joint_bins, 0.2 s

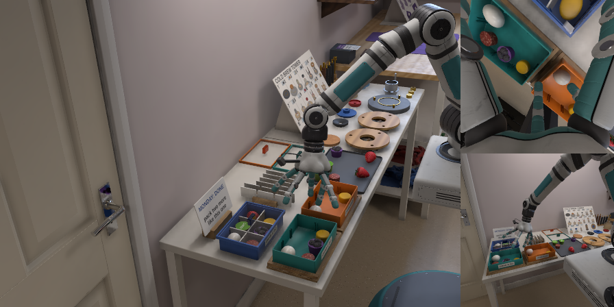R joints -36 19 112 23 44 128, 435 361 115, -5 29 -96, -31 -92 -26, 127, tips 0 -119 127, 112 -36 129, 42 58 147, -12 22 156, -112 -36 129. Torso joints 584. Base. Camera -2 1631 988, 43 -77 -47, -89 -46 -6

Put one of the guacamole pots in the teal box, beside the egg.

147 119 141 126 127 114 206 128 128 128 128 128 128 128 128 128 128 128 128 128 128 128 128 128 128 128
